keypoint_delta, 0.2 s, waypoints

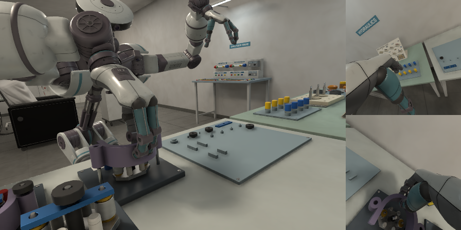R -79 151 392, -2 100 1, 62 2 -78, 5, tips 21 45 153, 34 71 154, 8 70 154. L 247 -106 1103, 0 100 0, -83 0 55, 119, tips 22 14 152, 30 -130 154, 6 -130 154. Camera 241, -2 23 97, 100 7 0

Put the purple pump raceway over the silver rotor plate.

R499525499504500497497500505t502531487i497486494m499484491 L500500500500500499500501499
